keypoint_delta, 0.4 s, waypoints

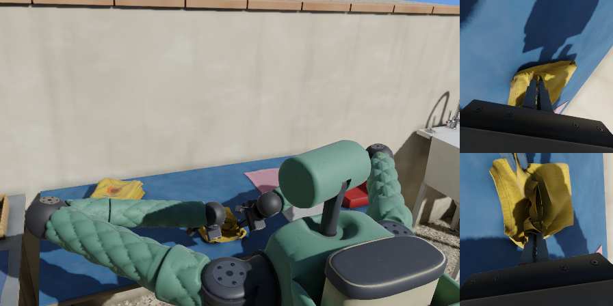R 94 890 1279, -41 77 48, -30 -62 73, 4. L -29 890 1229, -6 77 63, -31 -62 72, 4. Base. Camera 1736, 2 41 91, 100 -5 0

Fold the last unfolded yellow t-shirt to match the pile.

R501510491491492510490483514 L498510487500489511497486519 B500500500
